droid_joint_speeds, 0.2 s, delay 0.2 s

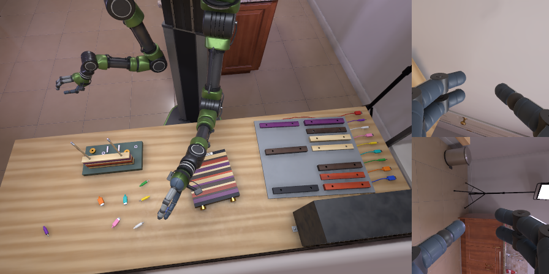R joints 50 -20 135 0 -80 0, 359 -552 967, 62 -74 -26, 17 -20 97, 34, tips 0 -26 146, 12 25 146, -12 25 146. L joints 7 20 96 103 -10 89, 798 255 1153, 97 -15 -20, 21 9 97, 33, tips 0 26 145, 12 -25 146, -12 -25 146. Torso joints 608. Base. Camera 878 432 1923, -45 -15 -88, -32 95 0

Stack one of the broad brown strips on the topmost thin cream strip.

[-0.01, 0.00, 0.00, 0.00, 0.00, 0.01, 0.73, 0.000, 0.000, 0.000, 0.000, 0.000, 0.000, 0.000, 0.000, 0.000, 0.74, 0.03, -0.06, -0.20, -1.05, 0.93, 0.74, 0.000, 0.000, 0.000, 0.000, 0.000, 0.000, 0.000, 0.000, 0.000, 0.000, 0.000, 0.000, 0.00]
